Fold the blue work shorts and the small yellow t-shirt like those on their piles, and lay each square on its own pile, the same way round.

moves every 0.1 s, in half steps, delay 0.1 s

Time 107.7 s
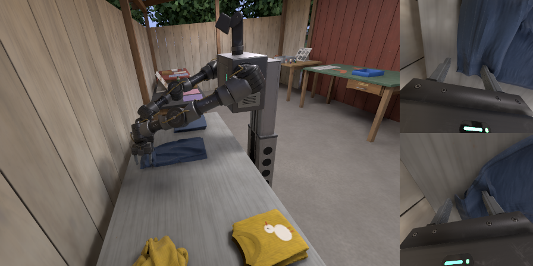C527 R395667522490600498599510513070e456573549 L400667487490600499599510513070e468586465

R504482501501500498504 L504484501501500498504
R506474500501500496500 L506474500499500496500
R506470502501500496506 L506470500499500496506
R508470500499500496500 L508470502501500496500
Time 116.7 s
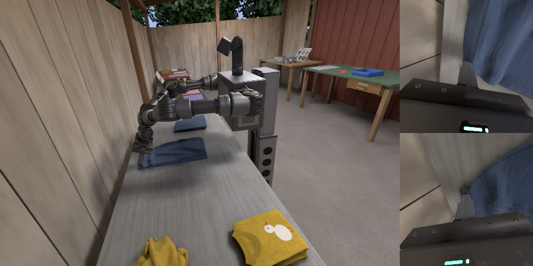C527 R388664518467594493593534516000e445573568 L395664485467594493592534517000e459572453

R502518501 L502516501
R502516501 L500514500
R500512500 L500512500
R500508500 L500508500
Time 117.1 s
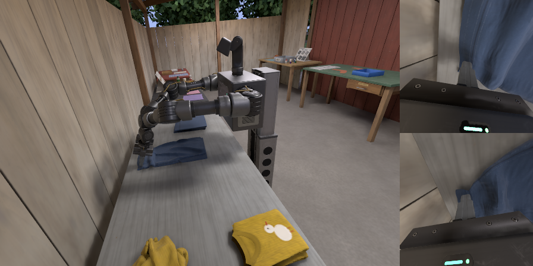C527 R389668518467594493593534516000e445576568 L395667485467594493592534517000e459574453

hold
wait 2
L500502500
hold
R498502499
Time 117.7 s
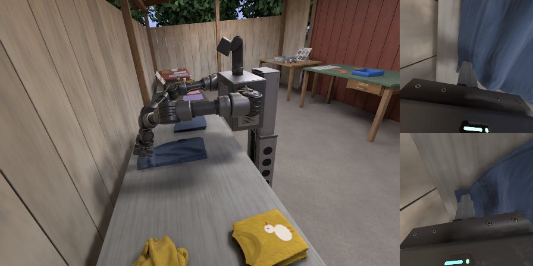C527 R389668518467594493593534516000e445577568 L395668485466594493592534517000e459575453

L500502500
R500504500
hold
R500502500 L498502499
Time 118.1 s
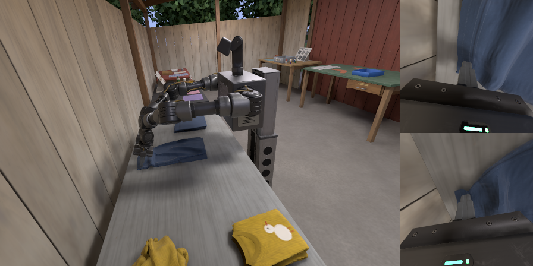C527 R388669518467594493593534516000e445577567 L395668485466594493592534517000e459575453

R498502499 L496504499
R494502498 L494502498
R490502497 L492502498
R489502496 L489502496
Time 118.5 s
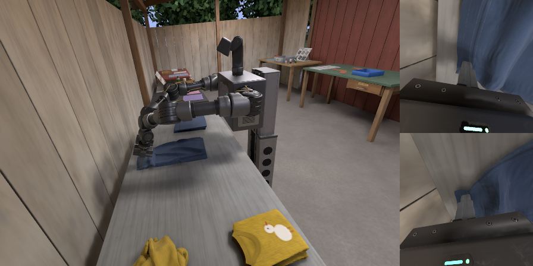C527 R388669518467594493593534516000e445577567 L395669485467594494592534517000e459576454

R486500498 L484502497
R484500497 L484500497
R482500496 L482500496
R480500496 L480500496
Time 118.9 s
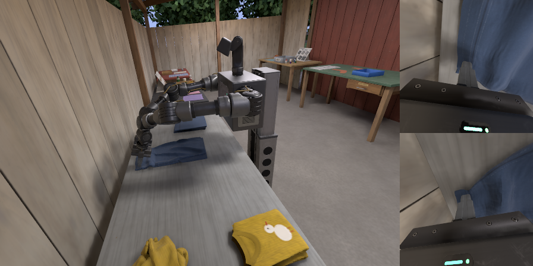C527 R385669518467594493593534516000e446579564 L392668484467594494592534517000e459576455

R480498496 L482498496
R482498496 L482498496
R482498496 L482500496
R482500496 L482500496
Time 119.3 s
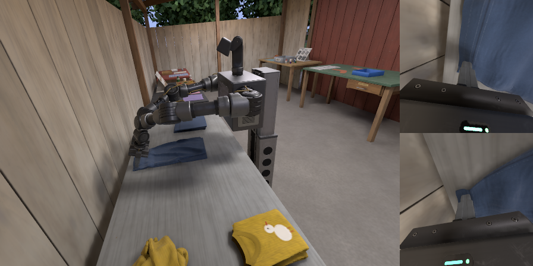C527 R381668517467594493593534516000e447580560 L388668483467594493592534517000e459578458

R482500496 L482500496
R484500497 L484500497
R489500496 L488502498
R490502499 L490502499
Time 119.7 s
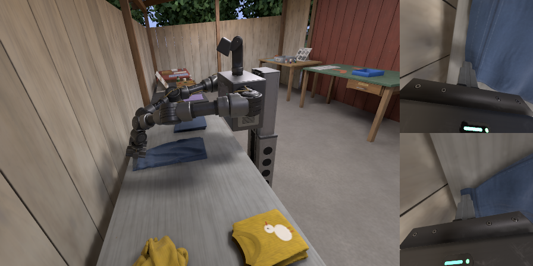C527 R378668516467594493593534516000e450583554 L384668483467594494593534517000e459580462

R492504498 L492504500
hold
hold
hold
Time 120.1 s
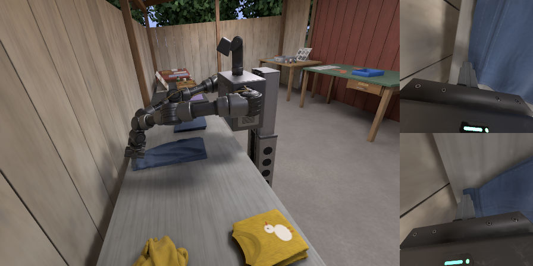C527 R376669516467594493593534516000e452586550 L383669483467594494593534517000e459581465

R502494501501500498510 L502492501499500497510
R504486501501498496508 L504484499499500496508
R508476502502498494500 L508476500502500494500
R511468504502500494506 L512470502502500494500e497484491
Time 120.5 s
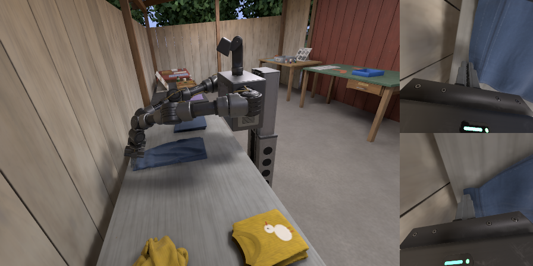C527 R377667516468595493593533517003e452585550 L383667483468595493593533517010e459580466

R514466502502500494500 L514466502502500494500
R515468505502500494507 L516468503502500494507
R521474507502500494500 L520472504500500494500
R526478510500500494503 L526478504500500494509
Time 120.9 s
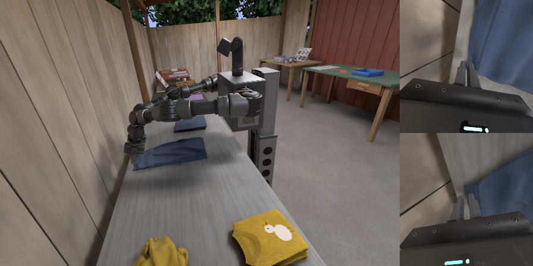C527 R379661516472596494594529518013e450579552 L386661483472596495594529517007e459576463

R534478517500500494500 L537480503502500494500
R543478522502500492503 L547478502502500494503
R552476527502498494500 L556476501502498494500
R561478532502498494503 L565478501502500494503
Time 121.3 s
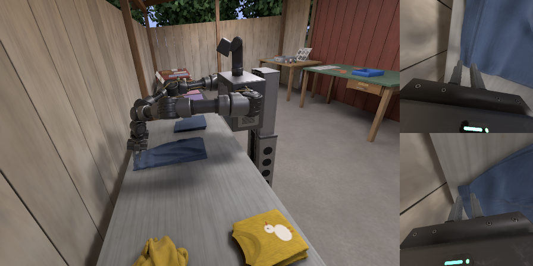C527 R386656520476597495595524518019e446571563 L393656484476597495595525517019e459570456

R567476540500500494500 L573478502500500494500
R574480544500500492503e492466577 L578478504500500492503e511466453
R577478547500500492500 L585478504502500492500e511458457
R583480549502500492503 L590480501502500492503e515452461
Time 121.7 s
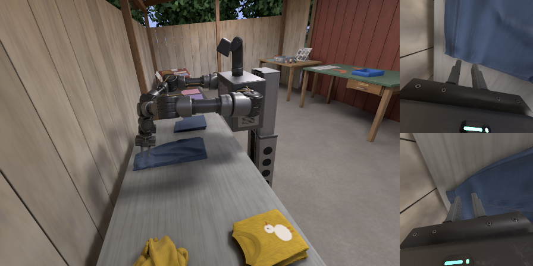C527 R400651527480598495596521519025e444564580 L408651484480598496596521518025e461565445

R585480550502500492500 L594480500502500492500e513464464
R586482552502500492503e507466563 L594482500500498492503e515458473
R586482552502500492500e511460558 L594482500500498492500e514462477
R590484554502500492503e513470559 L598482502500500492503e512472476
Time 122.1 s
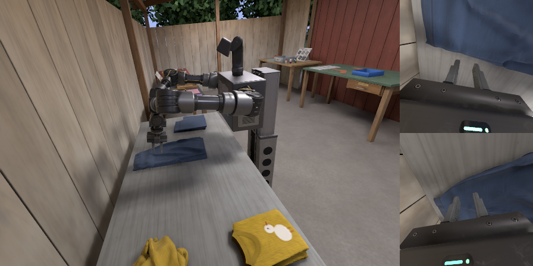C527 R417647538484599497597517519031e444558595 L427647484484599497597517519031e464555437

R588484553502500492500e514476557 L596482501502500494500e512478476
R584484552500500492504e517462547 L594484502502500492504e513476485
R582488551502500492500e518462541 L590486501500500492500e512464495
R581488549502500492500e517472539 L587486502500500492503e510462501
